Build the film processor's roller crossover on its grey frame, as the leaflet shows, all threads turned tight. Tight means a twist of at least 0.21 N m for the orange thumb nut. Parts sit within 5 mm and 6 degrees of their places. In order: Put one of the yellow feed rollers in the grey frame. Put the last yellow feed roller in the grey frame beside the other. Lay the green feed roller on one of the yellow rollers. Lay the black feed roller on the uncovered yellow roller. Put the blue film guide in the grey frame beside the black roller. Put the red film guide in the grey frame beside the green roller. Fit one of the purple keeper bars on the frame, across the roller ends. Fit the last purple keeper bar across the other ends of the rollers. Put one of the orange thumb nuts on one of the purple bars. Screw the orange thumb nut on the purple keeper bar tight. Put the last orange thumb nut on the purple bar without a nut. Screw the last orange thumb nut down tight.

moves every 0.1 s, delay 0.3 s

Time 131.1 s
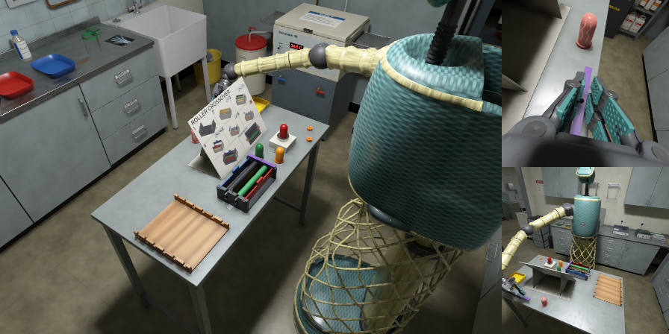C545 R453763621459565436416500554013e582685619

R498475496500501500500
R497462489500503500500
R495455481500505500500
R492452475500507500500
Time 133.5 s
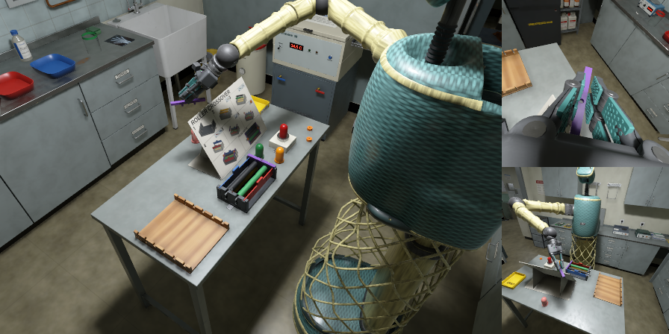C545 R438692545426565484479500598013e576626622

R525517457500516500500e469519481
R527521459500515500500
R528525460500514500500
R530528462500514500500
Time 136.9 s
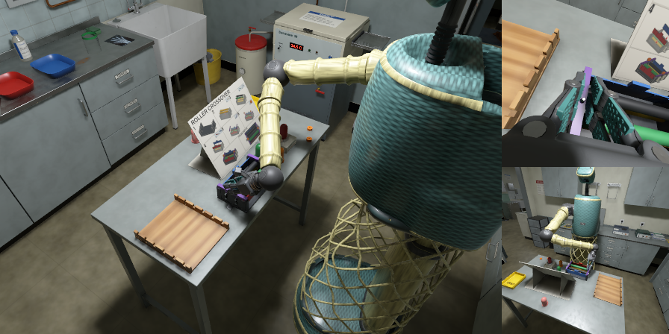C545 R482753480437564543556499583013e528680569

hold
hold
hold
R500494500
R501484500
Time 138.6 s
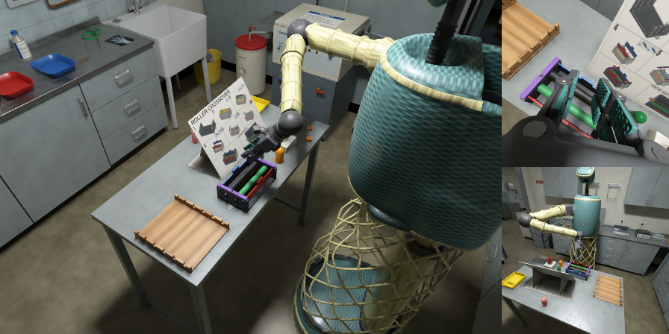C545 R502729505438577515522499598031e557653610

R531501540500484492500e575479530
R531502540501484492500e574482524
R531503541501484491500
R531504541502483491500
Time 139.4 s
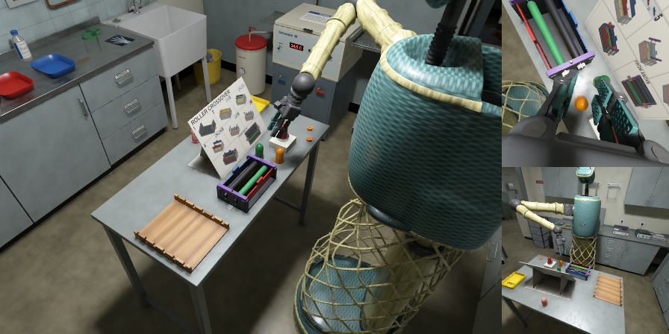C545 R530730541458590489473499596034e619633637

R532511542505484492500
R531512541506484492500
R531513541506484492500
R531514542506484493500
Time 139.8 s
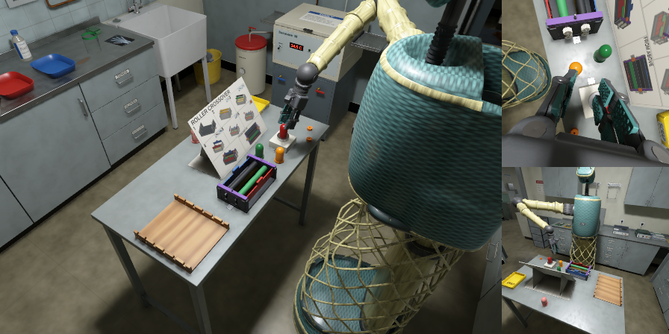C545 R544733558472595485450499587037e644632638

R531515541507484493503
R530517541507484494500
R529520538507485494504
R527523537507486495500
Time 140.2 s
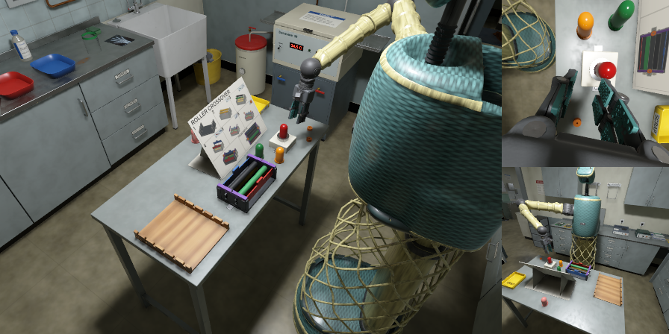C545 R557738576485598486430499572037e664637636

R525527534507487495500
R522531530507489496500
R517533523505492497500
R511533514504495498500
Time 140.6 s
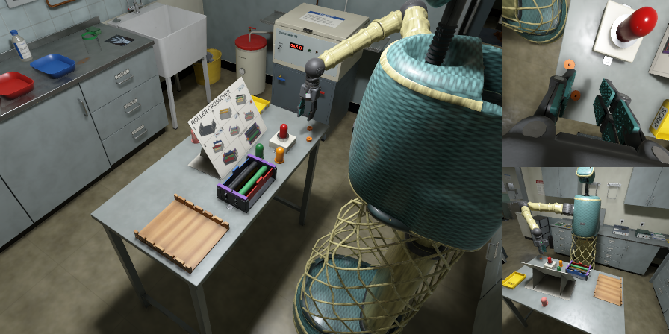C545 R570746592495600493416499554041e678644632

R507527507503497499500
R503519503
R501511500
R500504499500500500500
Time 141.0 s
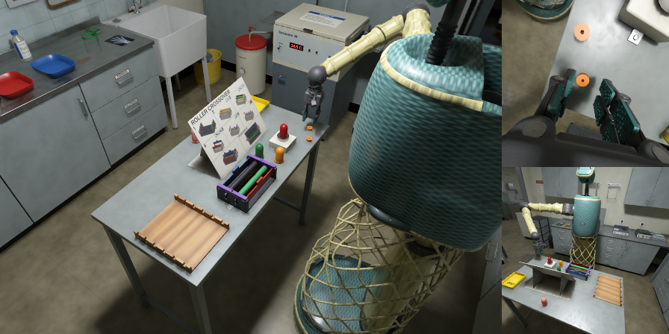C545 R577761602499600499409500542041e679646632

hold
hold
R499508498
R499516497
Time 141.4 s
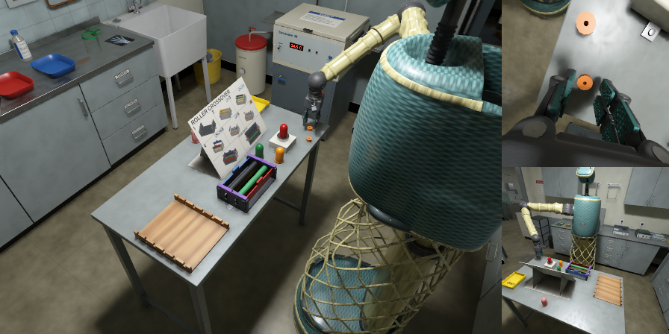C545 R578766603500600500409500541041e675645633

R499517497e484498505
R501514499e489500504
R502507500e495501501
R501501499500500500500e499500501
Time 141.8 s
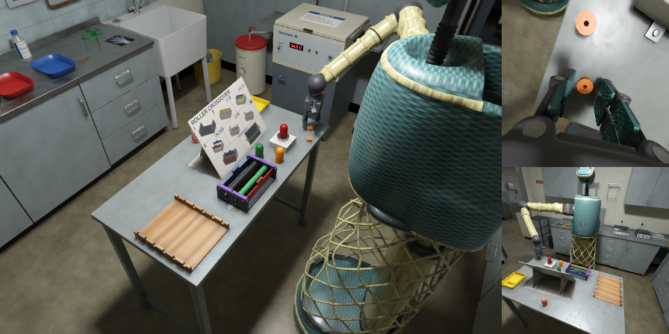C545 R578770602500600500409500541041e671643634

Re500501500
R499500499500500500460
hold
hold
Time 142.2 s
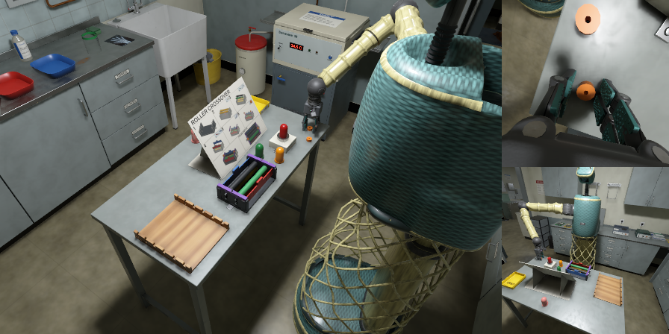C545 R579774602500600500409500541041e668643635

hold
R500498499
R500495500
R500492500
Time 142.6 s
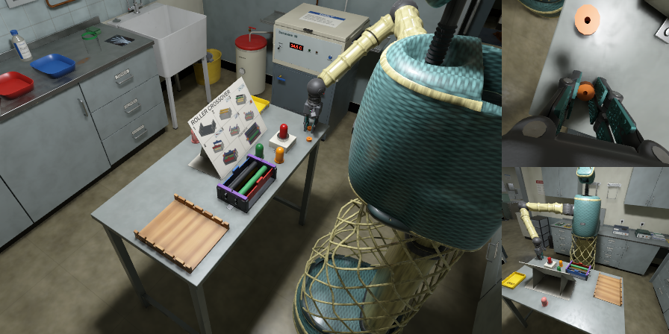C545 R578774602500600500409500541024e668644635

R500488500
R500486500
R499490499
hold
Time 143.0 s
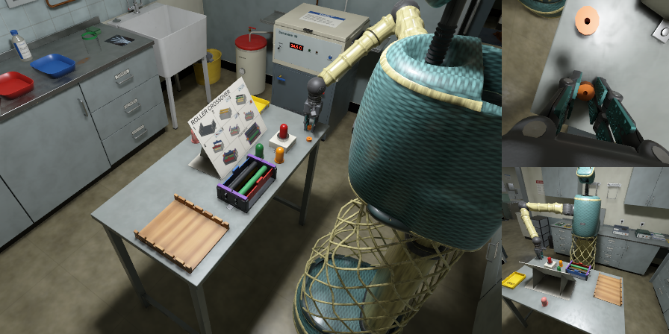C545 R578772602500600500409500541023e670644634

hold
hold
R498494491500497500500
R494488480500493500500
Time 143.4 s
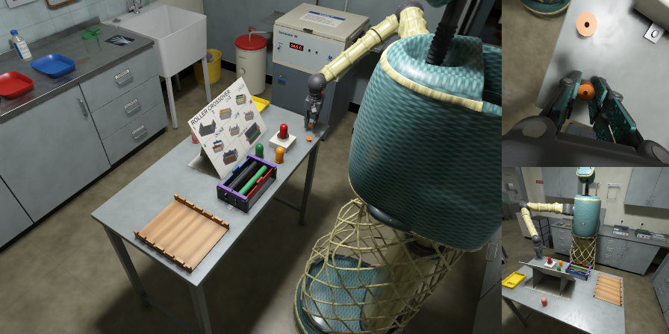C545 R578768602500600500409500541023e673644634

R489481469500489500500
R486477461500486499500
R485475456500485499500
R484475455500484500500e461486506
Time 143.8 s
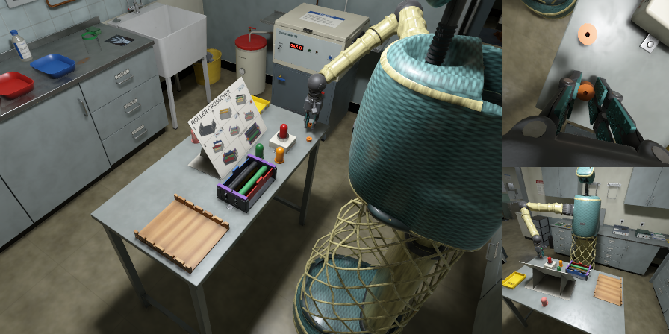C545 R577766598500600500407500536023e671643634

R482476456499484500500
R480477457499483500500
R477479457499483500500
R475480456499483500500
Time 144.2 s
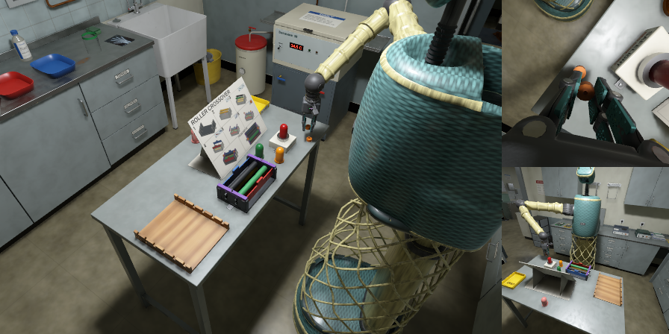C545 R571757583500600501402500518023e657637637

R473481458500482500500e434480493
R471482460500482500500e436483490
R468485461499482500500
R465488463499482500500
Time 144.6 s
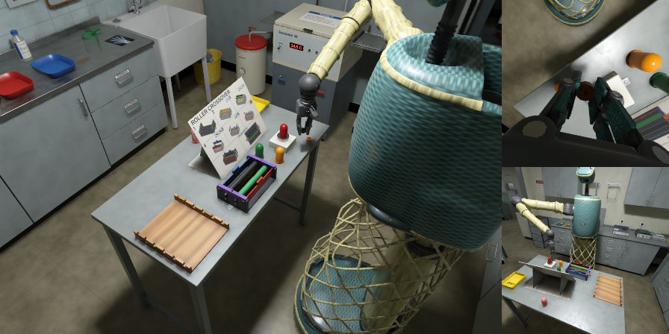C545 R561746562500600501401500488023e631627637

R461490466499482500500
R458493468499482501500e444489477
R457497471500483501500e448494477
R457500474500483501500e451497475
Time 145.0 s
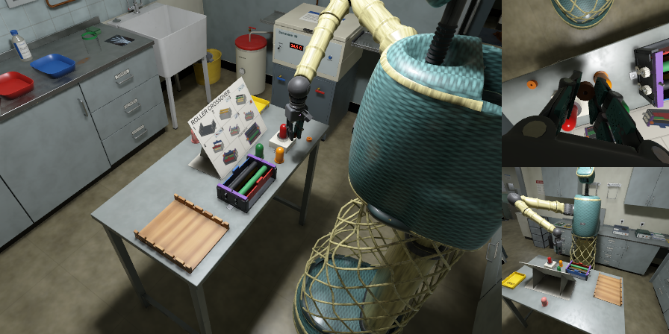C545 R549740547500600501406501465023e601619631

R457505476500484500500e454500475
R461511479499486500500
R470518483499488501500
R480522489500492501500
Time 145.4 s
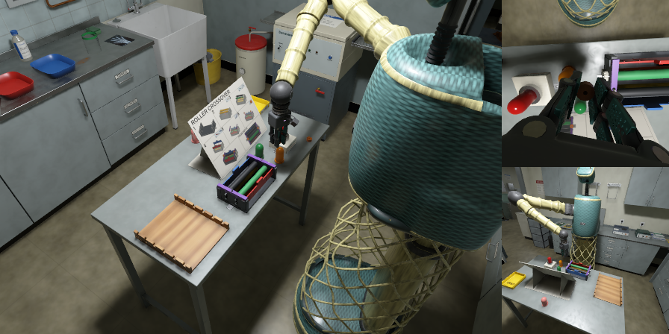C545 R528737532500600501422501438023e576615620

R490520495500496501500
R496515500
R500507501
R500502500
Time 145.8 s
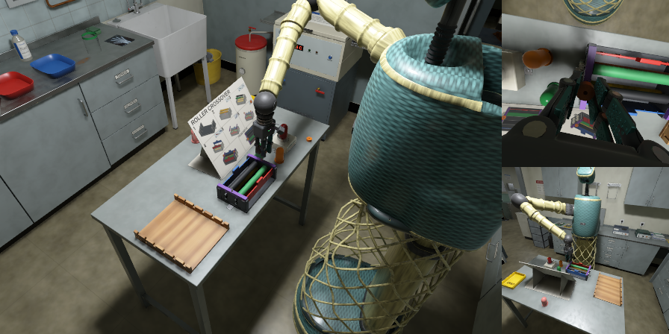C545 R515745524501600501434501425023e561619611

R500500500
hold
hold
hold
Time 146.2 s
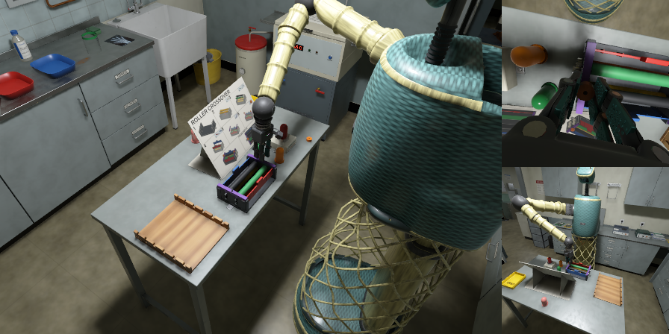C545 R514749524500600500435500424023e559622610

hold
R500499500
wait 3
R500502500
R500504501500501499500
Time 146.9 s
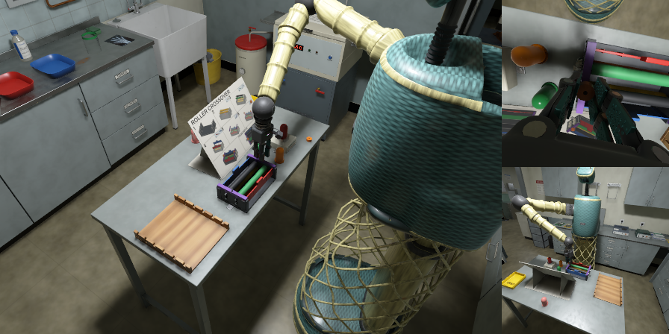C545 R514749524500600500435500424023e559622610

R500504501500508499500
R500504500500515500500e501508502
R500504499500518500500e500509501
R500504500500519500500e501508502
R500503500500519500500e502507503
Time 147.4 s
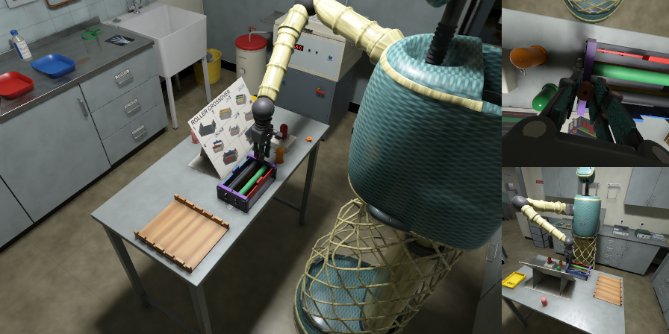C545 R514750525501600500431501428023e559623610

R500503499500518500500
R500502499501511500500
hold
R500500500500500500500
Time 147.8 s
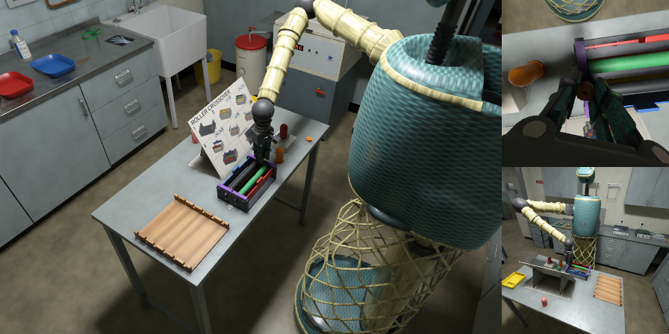C545 R514752525501600500413501450023e560626611

hold
R500500500500504500500
R500500499500522500500
R500500499500540500500e505512505
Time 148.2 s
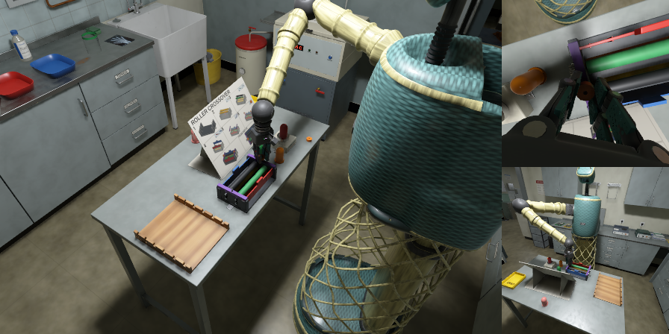C545 R513752525501600501409501459023e559627611

R500500500500549500500
R500499500500551500500
R499499500500551500500e505513504
R499499500500551500500
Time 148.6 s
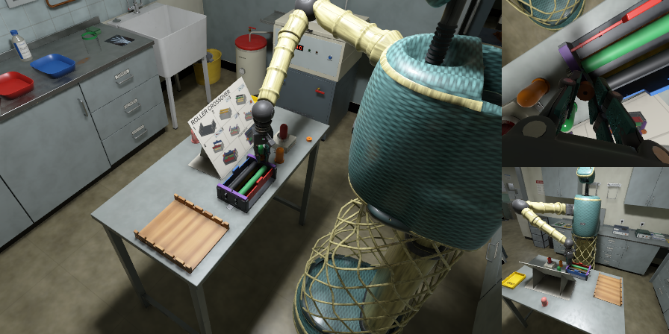C545 R514753525501600501401501489023e561629612

R499499500500551500500
R499499500500551500500e506513505
R499499500500551500500
R499499500500551500500
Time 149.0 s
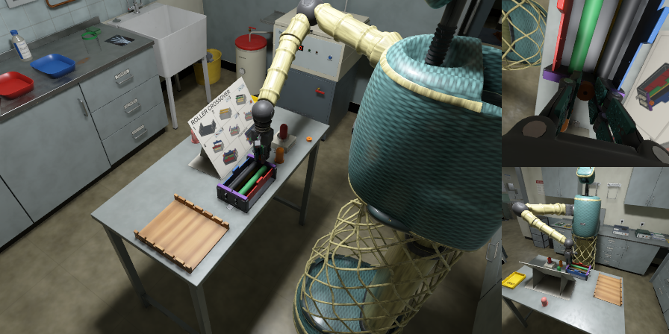C545 R514753525501600501422500562023e563634615

R499499500500551499500e505513504
R499499500500551499500
R499499500500551500500
R499499501500551500500e507513504
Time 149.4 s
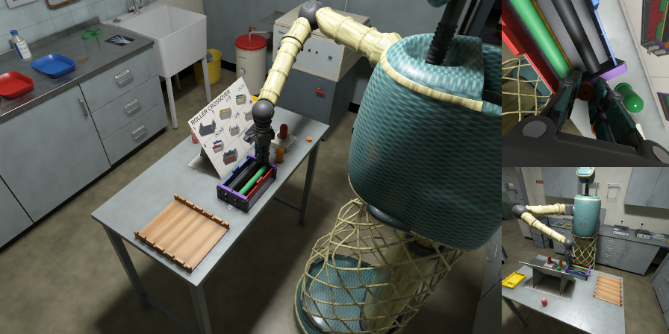C545 R514753525501600501488499599023e565640617

R499499501500551500500
R499499501500551500500
R499499501500551500500e506512503
R499499501500551500500
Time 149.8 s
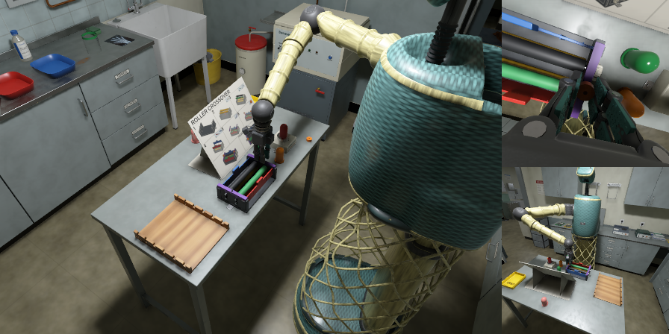C545 R514753525501600500561499579023e568645618

R499499501500547500500e507514503
R499499501500534499500
R499499501500520499500
R499499501500510500500
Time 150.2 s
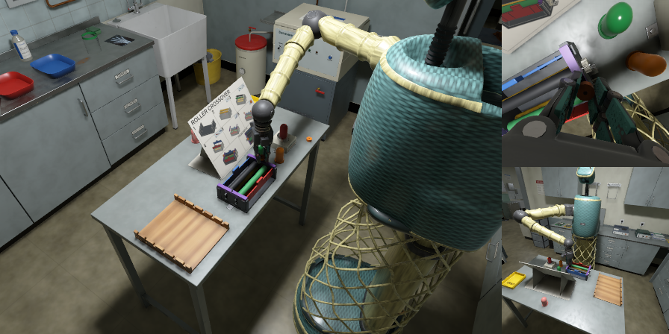C545 R514753524501600500599499513023e571651620

hold
hold
R499499501500499499512
hold
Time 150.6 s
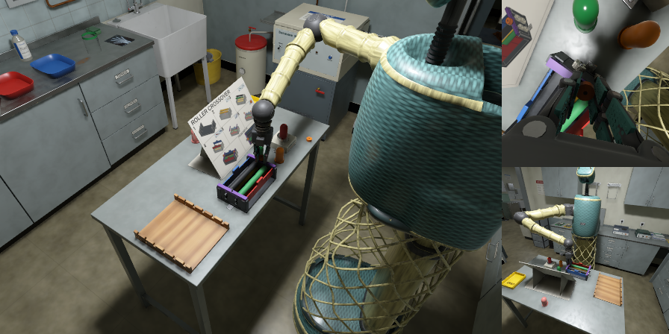C545 R514753524500600500597500477023e572654620

hold
hold
R501500499500495500500
R501500499500476500500
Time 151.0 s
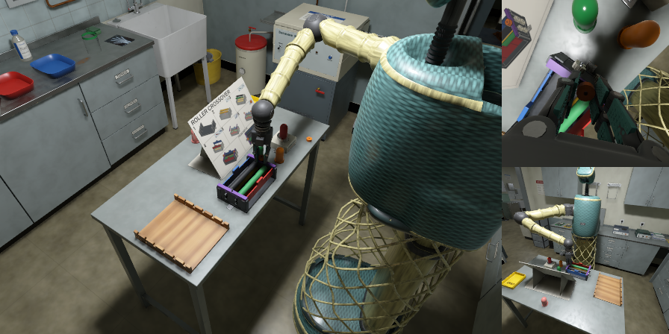C545 R513753525501600500597499477035e572654620

R500500499500457501500
R499499499500450501500e495488498
R500499500500449500500
R500499500500448500500
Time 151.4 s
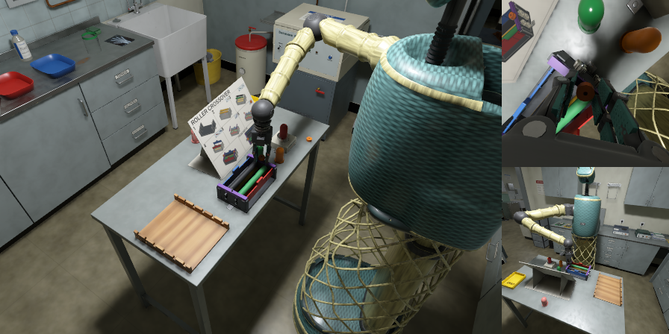C545 R514753525501600500600499493035e571652620

R500499500500449500500e494489496
R501500499500449500500
R500500500500448500500
R500499500500448500500e494487496
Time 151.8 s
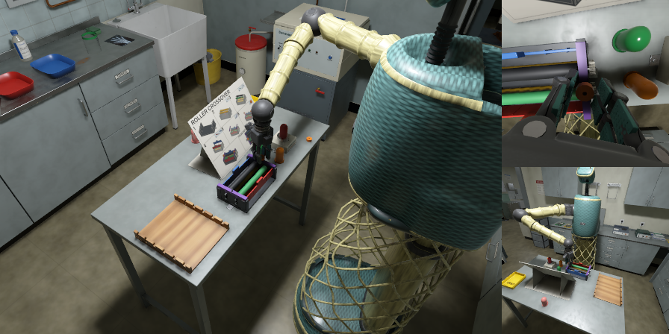C545 R513752525501600500576499565035e569646619

R500499499500449500500
R500499499500449500500
R500500500500449500500e496490497
R500499500500449500500
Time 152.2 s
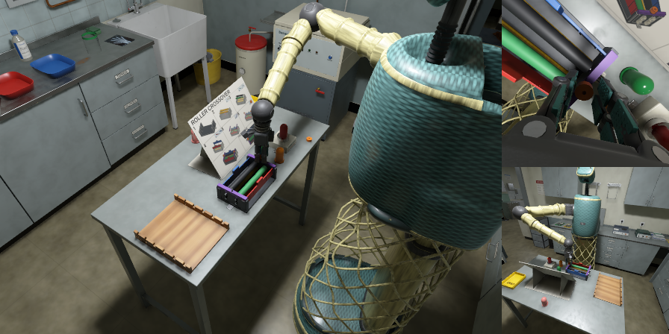C545 R513752525501600501508499600035e566641617

R500499499499449500500
R499499499499448500500e495486496
R500500500500448500500
R500499500500448500500e495489495
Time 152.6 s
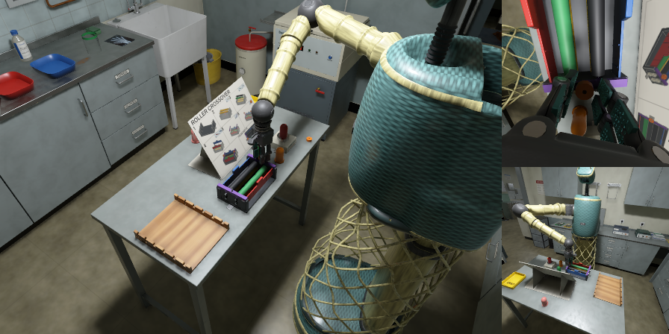C545 R514752525501600501435500576035e564636615

R500500500500448500500
R500500499500449500500
R500499499500449500500e495488495
R500499499500449500500
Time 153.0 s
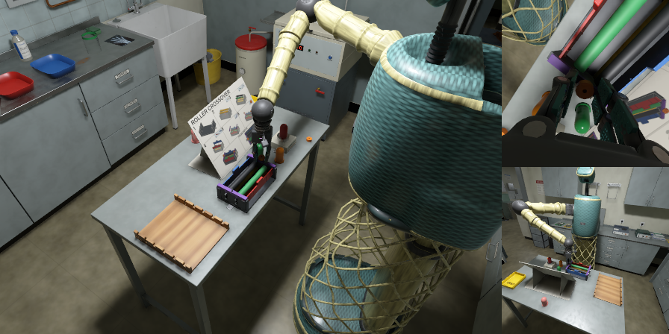C545 R513752525501600501400501507035e561630613

R501500500500449500500
R500499500500449500500e496490495
R500500500500449500500
R500500500500448500500
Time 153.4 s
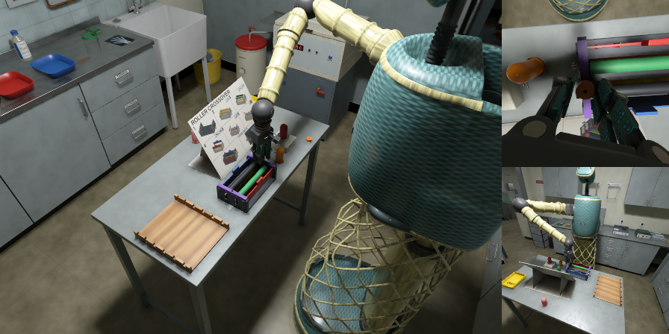C545 R513752525501600501424501434035e559625610

R500499499500448500500
R500499498500450500500e485469479
R500499499500461500500e480460469
R499499500500476500500e487473478
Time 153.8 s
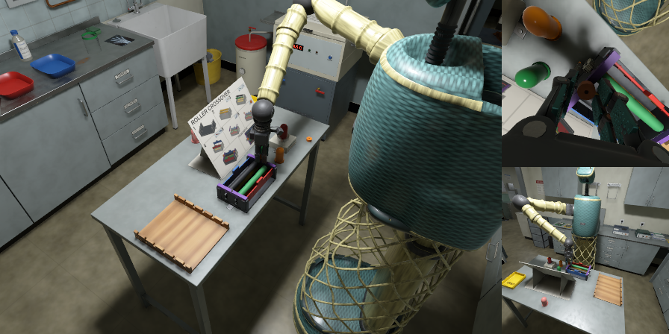C545 R513752525500600501493501400035e557620607

R500500500500488500500
hold
hold
R500499499500500500465
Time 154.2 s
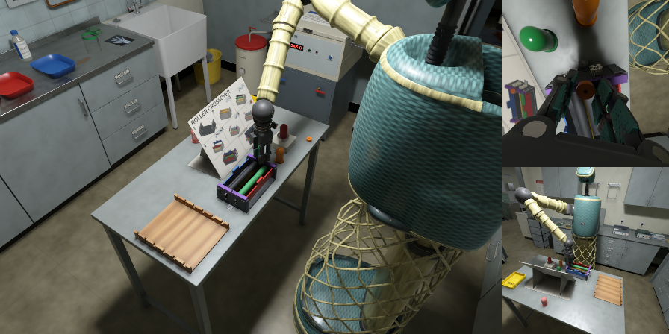C545 R513752525500600501549500413035e550607598

hold
hold
hold
R500500500500502500500
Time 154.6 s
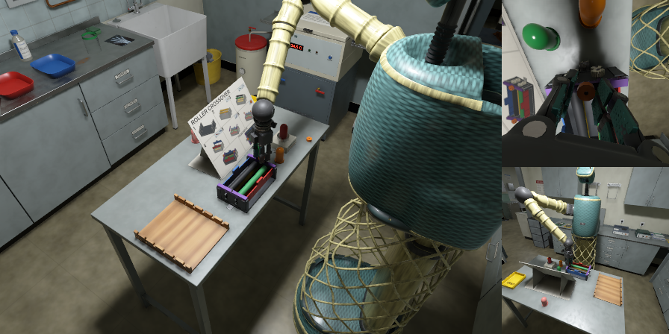C545 R514752525500600500553500415032e550607598

R500500500500518500500
R500500500500538500500e508513513
R500500500500549500500
R500500501500552500500e507514511
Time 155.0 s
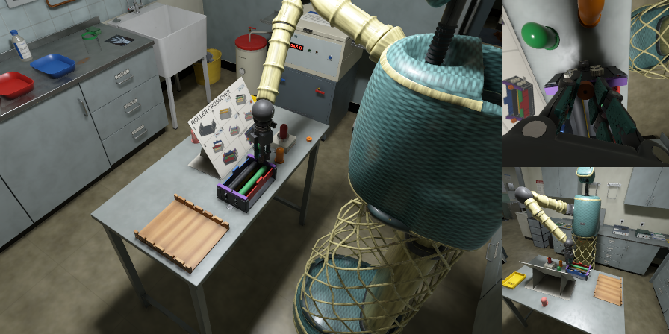C545 R514752525501600500552500414023e550607598

R500500500500552499500
R499500500500552499500
R500500500500551500500e506511509
R500500500500551500500
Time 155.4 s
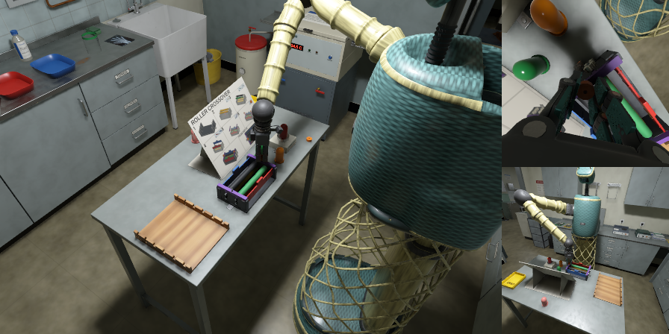C545 R514752525500600500487500401023e553612602

R500500501500551499500
R500500501500552500500
R500500501501552500500e505511507
R499500501501551499500
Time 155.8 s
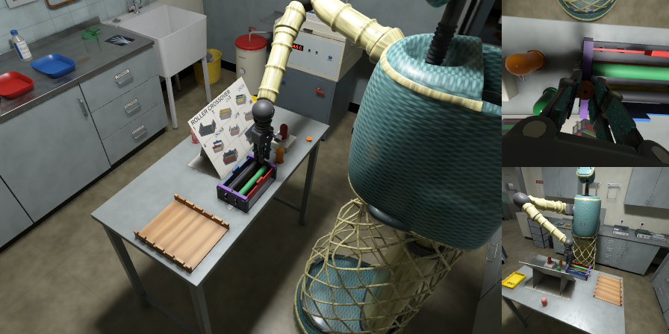C545 R514752525500600500421501439023e555617606

R499500501500552499500
R500500501500552500500e507511508
R500500501500551500500
R500500501500551499500
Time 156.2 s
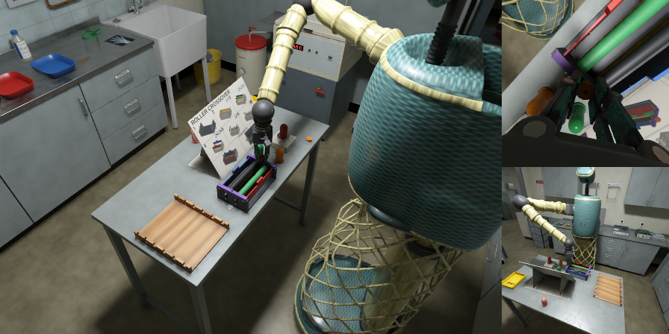C545 R514752525501600501401500513023e557621608

R499500501500552499500e506512507
R499500501500552499500
R499500501500552499500
R500500501500552499500e506513505
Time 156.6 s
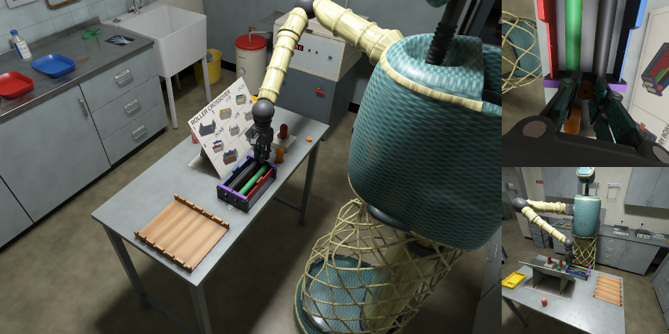C545 R514752525500600501439500579023e559626611

R500500501500551500500
R500500501500551500500
R499500501501551499500e505514505
R499500501501552500500
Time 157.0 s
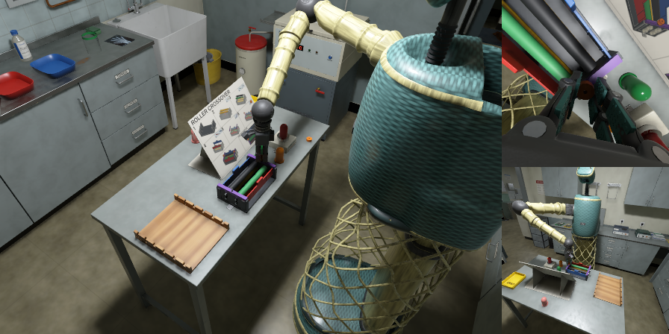C545 R514752525501600500514500599023e562631614

R499500501500552500500
R499500501500552500500
R499500501501552500500
R499500501501543499500e506516505
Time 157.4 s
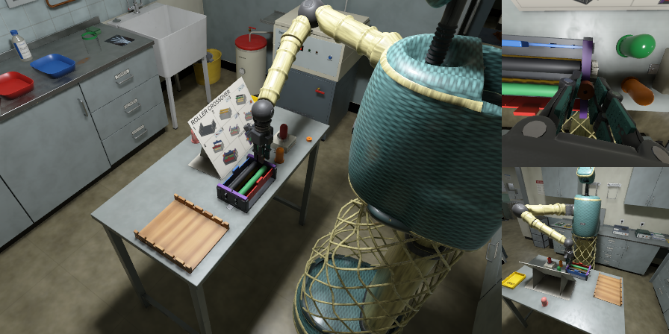C545 R514752525501600500580499560023e565637616

R499500501500529500500e509518505
R499500501500516500500
hold
hold
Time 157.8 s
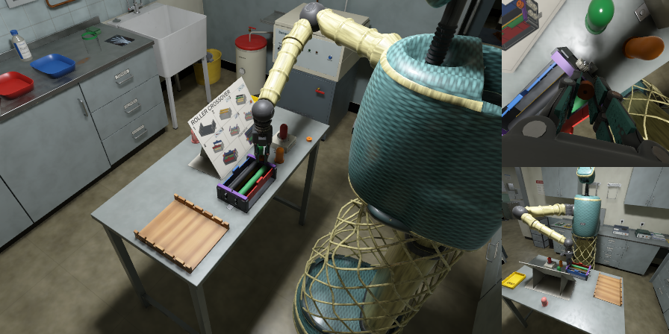C545 R514752525501600500600499491023e567643618

hold
R499500501500500500512
hold
hold
